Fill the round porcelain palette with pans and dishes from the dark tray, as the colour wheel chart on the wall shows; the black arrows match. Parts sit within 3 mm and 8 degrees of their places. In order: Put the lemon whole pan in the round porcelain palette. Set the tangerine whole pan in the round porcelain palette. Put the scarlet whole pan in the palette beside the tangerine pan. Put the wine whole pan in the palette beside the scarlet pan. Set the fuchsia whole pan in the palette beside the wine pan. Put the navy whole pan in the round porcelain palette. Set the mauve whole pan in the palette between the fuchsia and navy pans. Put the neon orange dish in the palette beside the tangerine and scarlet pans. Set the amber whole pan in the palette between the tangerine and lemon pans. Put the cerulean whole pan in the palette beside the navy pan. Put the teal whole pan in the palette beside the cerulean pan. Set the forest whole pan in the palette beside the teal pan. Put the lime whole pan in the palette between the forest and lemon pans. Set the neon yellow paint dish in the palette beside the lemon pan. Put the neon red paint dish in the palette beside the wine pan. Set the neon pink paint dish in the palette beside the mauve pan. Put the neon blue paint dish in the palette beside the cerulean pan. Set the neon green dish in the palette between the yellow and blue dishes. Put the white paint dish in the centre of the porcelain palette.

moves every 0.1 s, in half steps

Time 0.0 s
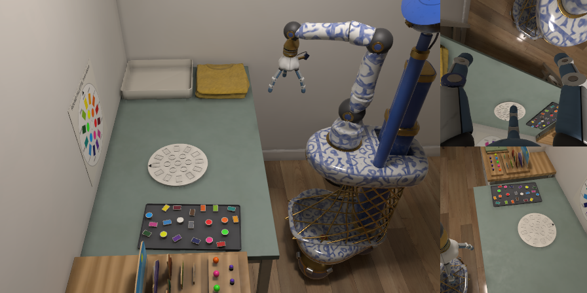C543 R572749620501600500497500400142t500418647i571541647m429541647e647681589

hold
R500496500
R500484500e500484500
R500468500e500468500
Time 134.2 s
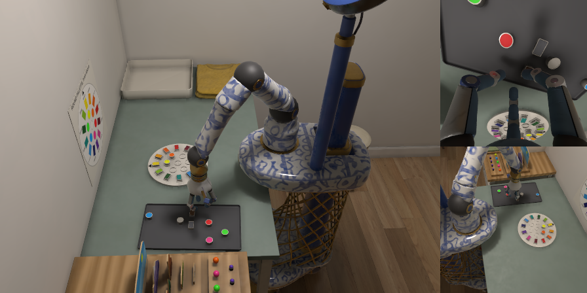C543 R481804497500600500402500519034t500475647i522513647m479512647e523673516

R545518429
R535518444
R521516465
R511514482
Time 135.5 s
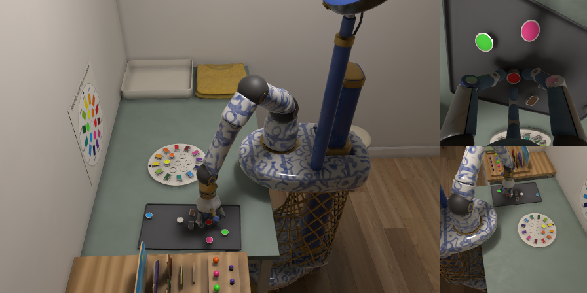C543 R489812484500600500402500518034t500475647i522513647m479512647e525680507

R500510500t500505500i495497500m505497500
R500506500t500505500
R500502500t500505500i495497500m505497500
Rt500505500i495497500m505497500
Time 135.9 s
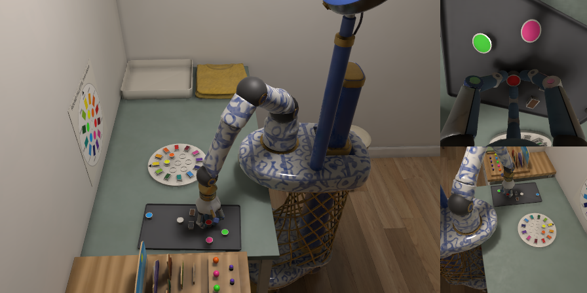C543 R489813484500600500402500518025t500480647i518510647m482510647e525681506

Rt500500499i495497500m501500500
Rt500503499i496498498m504497498
Rt500506497i493496495m508495495
Rt500506498i494497496m507496496
R500498500t500505498i496498497m506497497
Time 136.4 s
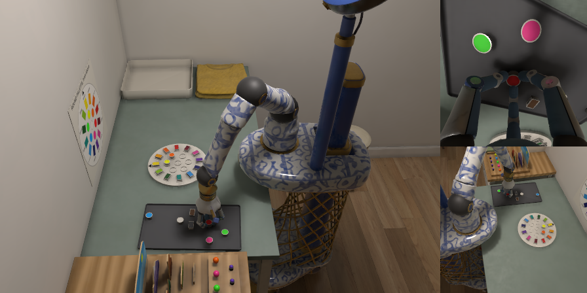C543 R489813484500600500402500518022t500481647i516509646m484509647e525681506

R500486500i496498498
R499474503
R492462523i495497498
R484458548m505496497
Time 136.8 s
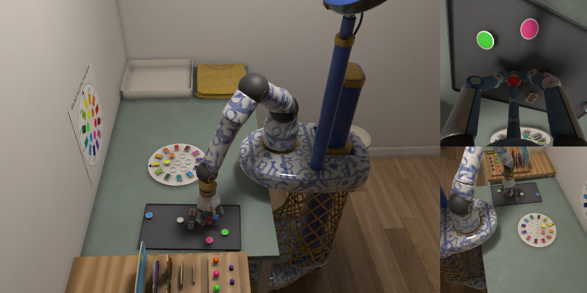C543 R488810484500600500402500519022t500481647i516509646m484510647e526677509

R473464578
R466474598
R463482606500502500500i494497498m506496498
R463486606t500505498e479484553
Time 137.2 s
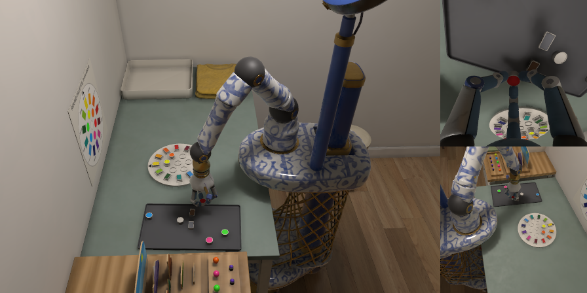C543 R482802504500600500402500519022t500481647i516509646m484510646e522671521

R462488607m507495497
R462490607t500506497
R462494607i494496497
R463496609t500506498
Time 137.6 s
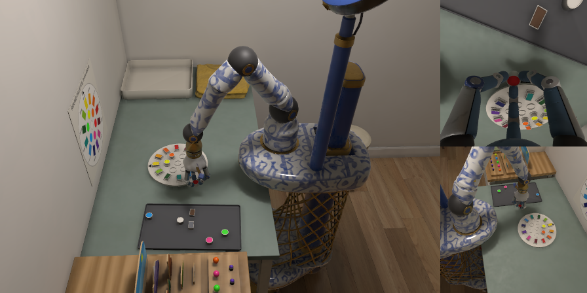C543 R474800527500600499402500519022t500481646i516509647m484510647e517669533

R463498609
R463500609
R462502607
R463504606502502499500
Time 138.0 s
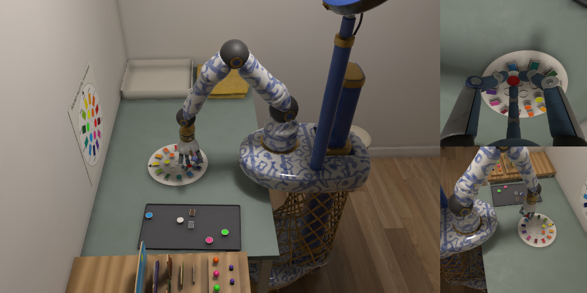C543 R466800549500600499402500519022t500481647i516509646m484510647e511669545

R463508606
R464512603501502502500
R469516591
R475520574
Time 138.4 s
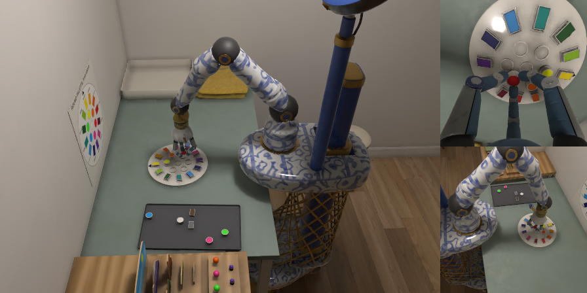C543 R460803571500600499402501521022t500481647i516509646m484510647e504673556

R484522546
R491522521
R497514506
hold
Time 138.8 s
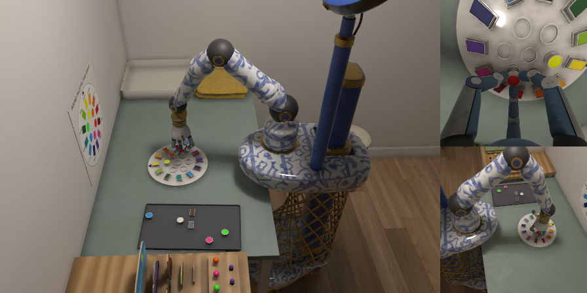C543 R457807577500600500402500521022t500481647i516509646m484510647e500677560

hold
hold
R502510499
R503518498
